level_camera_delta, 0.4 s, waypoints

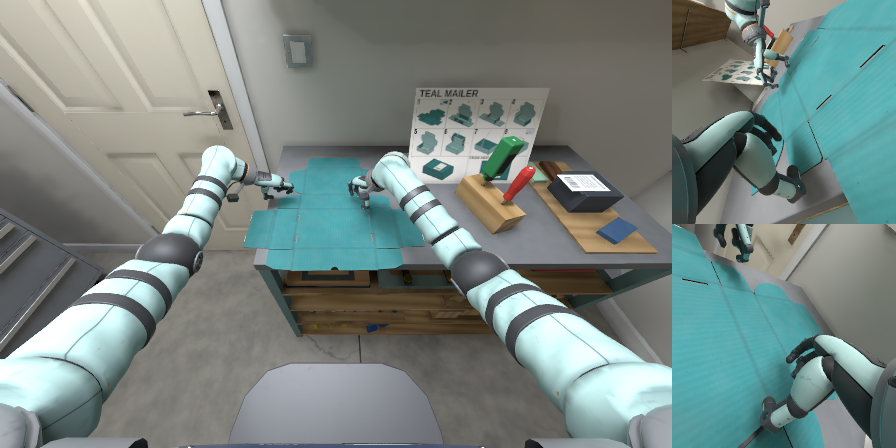R 68 514 509, -6 100 -5, -47 2 88, 37, tips 13 5 95, 13 73 96, 5 37 62. L -179 512 528, 13 97 19, -96 17 -22, 26, tips 13 -13 90, 13 -66 91, 5 -37 62. Base. Head 0 46. Camera 544, 0 78 63, 100 0 0

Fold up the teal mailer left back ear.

R493500501501501501500t500500500i500500501m500500500 L503499502502505499500t500500500i500500500m500500500 B500500500 E500500
